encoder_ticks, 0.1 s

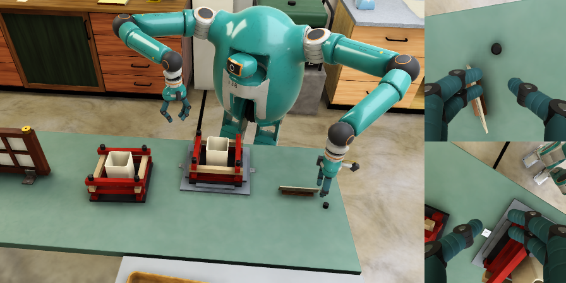R joints 84 68 -73 123 91 -84 -70, 371 -188 157, 1 0 -100, -80 59 -1, 30, tips 0 -24 146, 12 23 147, -12 23 146. L joints 81 85 -90 101 -84 67 40, 426 402 90, -1 0 -100, 99 16 -1, 30, tips 0 24 146, 12 -23 146, -12 -23 147. Torso joints 486. Base. Camera 1280 377 945, -69 -31 -65, -42 91 1
3003,2823,1220,3452,3088,1096,1248,30,0,-24,146,12,23,147,-12,23,146,2965,3017,1026,3196,1094,2814,2508,30,0,24,146,12,-23,146,-12,-23,147,486,0,0,2048

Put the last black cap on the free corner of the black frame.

3002,2823,1219,3452,3088,1096,1248,30,0,-24,146,12,22,147,-12,22,147,2930,3025,1022,3164,1094,2785,2386,30,0,24,146,12,-23,146,-12,-22,146,486,0,0,2048
